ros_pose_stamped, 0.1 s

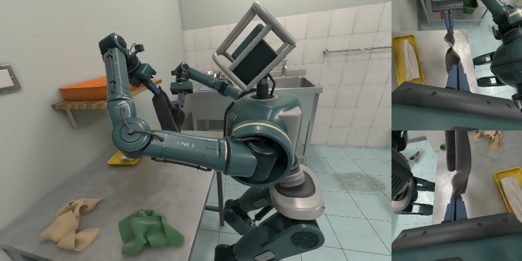R 402 -176 1067, -10 69 -72, 99 14 1, 2. L 419 15 1185, -20 -58 -79, -94 33 0, 2. Base. Camera 64 645 1330, 29 -86 -42, -96 -27 -10
right_pose: {position: {x: 0.4016, y: -0.1762, z: 1.0673}, orientation: {x: -0.605, y: -0.701, z: -0.249, w: 0.283}}
right_gripper: {position: 0.0019}
left_pose: {position: {x: 0.4195, y: 0.0152, z: 1.1855}, orientation: {x: 0.548, y: -0.770, z: 0.190, w: 0.267}}
left_gripper: {position: 0.0024}
base: {forward: 0.0000, left: 0.0000, turn_left: 0.000}

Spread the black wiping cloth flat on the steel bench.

right_pose: {position: {x: 0.4060, y: -0.1795, z: 1.0792}, orientation: {x: -0.627, y: -0.707, z: -0.218, w: 0.243}}
right_gripper: {position: 0.0000}
left_pose: {position: {x: 0.4213, y: 0.0199, z: 1.1796}, orientation: {x: 0.574, y: -0.755, z: 0.188, w: 0.253}}
left_gripper: {position: 0.0000}
